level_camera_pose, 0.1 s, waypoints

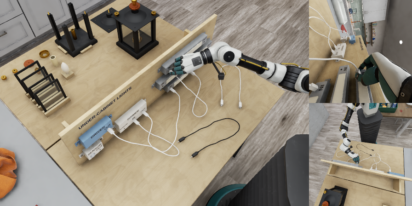R 79 850 756, -74 63 24, -58 -41 -71, 0, tips 17 36 123, 17 57 126, 7 45 63, -10 43 56, -22 42 51. Base. Camera 1058, 0 82 57, 100 0 0
R520713439426563524442459429000t500500500i500500500m500500500r500500500l500500500 B500500500

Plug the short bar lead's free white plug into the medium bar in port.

R518713441426562526441459430000t501532484i507465480 B500500501
